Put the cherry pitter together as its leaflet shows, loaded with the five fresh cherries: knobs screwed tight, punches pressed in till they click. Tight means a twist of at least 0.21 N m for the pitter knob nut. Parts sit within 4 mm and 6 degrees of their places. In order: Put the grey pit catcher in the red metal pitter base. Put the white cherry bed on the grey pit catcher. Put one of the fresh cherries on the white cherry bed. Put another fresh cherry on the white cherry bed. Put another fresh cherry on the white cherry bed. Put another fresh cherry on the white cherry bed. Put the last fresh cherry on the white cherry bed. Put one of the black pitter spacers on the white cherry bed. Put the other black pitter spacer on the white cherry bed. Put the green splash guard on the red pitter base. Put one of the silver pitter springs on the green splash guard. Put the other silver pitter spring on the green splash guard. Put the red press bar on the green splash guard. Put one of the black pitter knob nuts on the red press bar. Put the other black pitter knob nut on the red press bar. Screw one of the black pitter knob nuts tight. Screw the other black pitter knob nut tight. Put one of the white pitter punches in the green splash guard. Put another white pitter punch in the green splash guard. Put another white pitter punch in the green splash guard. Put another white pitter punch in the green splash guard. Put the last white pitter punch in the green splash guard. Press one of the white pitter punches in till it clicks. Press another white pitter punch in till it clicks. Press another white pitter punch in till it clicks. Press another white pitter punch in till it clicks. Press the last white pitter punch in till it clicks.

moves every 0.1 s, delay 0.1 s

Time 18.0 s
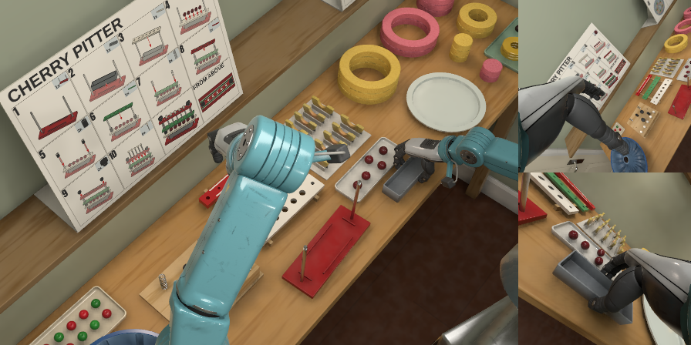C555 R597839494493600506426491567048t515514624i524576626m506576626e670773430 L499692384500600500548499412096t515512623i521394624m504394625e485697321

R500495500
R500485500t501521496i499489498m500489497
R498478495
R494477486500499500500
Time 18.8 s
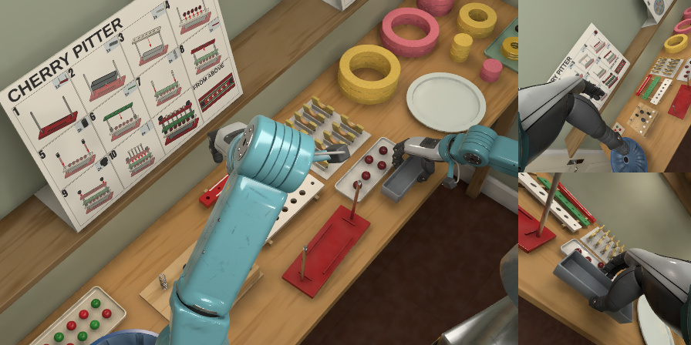C555 R593828484493600506425491566045t515516624i524576625m507576625e676772429 L499692384500600500548499412096t515512623i521394624m504394625e485697321

R482485452
R481487451
R480489451500499500500
R479491452500498500500
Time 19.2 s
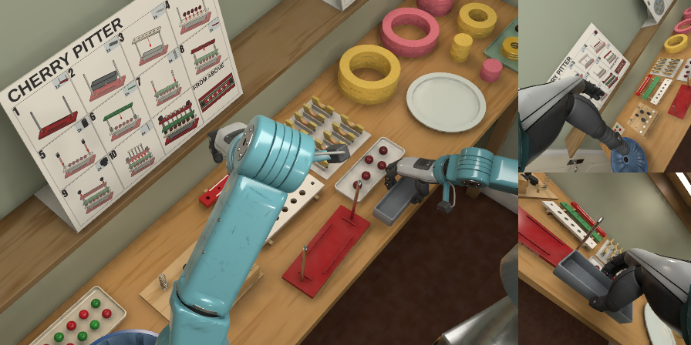C555 R585821464493600506424491565045t515516624i524576625m507576625e678775426 L499692384500600500548499412096t515512623i521394624m504394625e485697321

R477493452
R474495454
R469500458500499500500
R462505465500498500500e463512491
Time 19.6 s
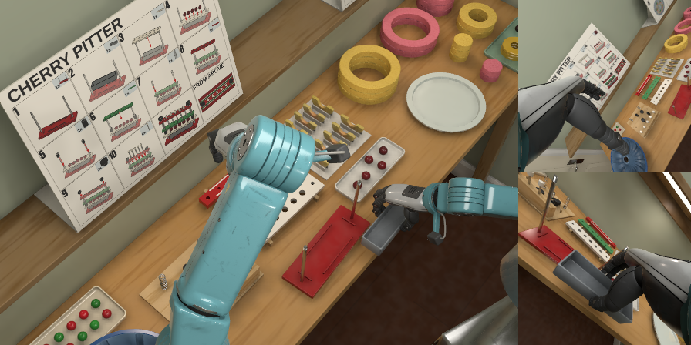C555 R576818444493600506423491563045t515516624i524576625m507576625e671781422 L499692384500600500548499412096t515512623i521394624m504394625e485697321

R457511477e458508493
R454515493
R455518505499499500500t503521496m499489497
R459518516500498500500
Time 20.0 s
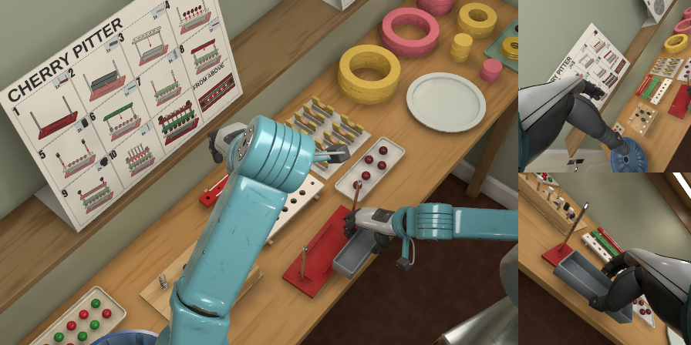C555 R558822435493600505422491562045t515516624i524576625m507576625e654785419 L499692384500600500548499412096t515512623i521394624m504394625e485697322

R468516518
R479511515
R488506510
R495503506
